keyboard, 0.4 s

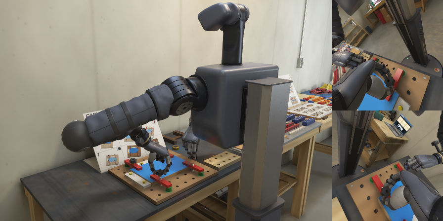R 132 557 1230, 0 100 0, -38 0 -93, 26, tips 15 27 124, 23 68 125, 6 68 125, -10 43 56, -22 42 51. L -27 557 1070, 0 100 0, -99 0 -17, 25, tips 15 -27 124, 24 -68 125, 6 -67 125, -10 -42 56, -22 -41 51. Base. Camera 628, 0 26 96, 100 0 0

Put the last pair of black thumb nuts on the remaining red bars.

R> a4 f5 s16 q3 x14 L> d2 f5 w3 q2 x14
